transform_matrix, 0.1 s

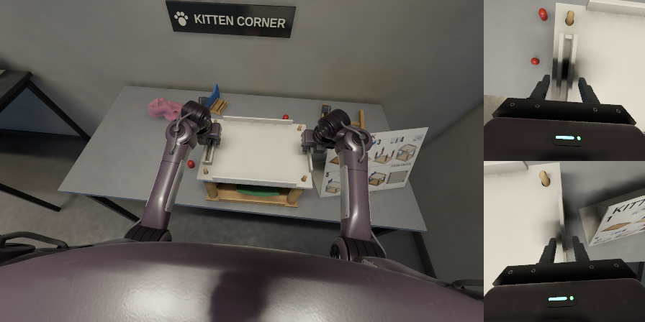R 580 -212 262, 27 0 -96, 1 -100 0, 33. L 573 176 270, 28 0 -96, 1 -100 0, 57. Base. Camera 125 6 879, 52 5 -85, 10 -100 0
right matrix: 0.962 0.015 0.272 0.580 0.014 -1.000 0.003 -0.212 0.272 0.001 -0.962 0.262; gripper: 0.033
left matrix: 0.959 0.013 0.285 0.573 0.013 -1.000 0.004 0.176 0.285 0.000 -0.959 0.270; gripper: 0.057
base: 0.000 0.000 0.000

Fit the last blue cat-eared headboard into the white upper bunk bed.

right matrix: 0.959 0.015 0.283 0.578 0.014 -1.000 0.005 -0.212 0.283 -0.001 -0.959 0.276
left matrix: 0.951 -0.010 0.310 0.571 -0.007 -1.000 -0.009 0.177 0.310 0.006 -0.951 0.286; gripper: 0.054
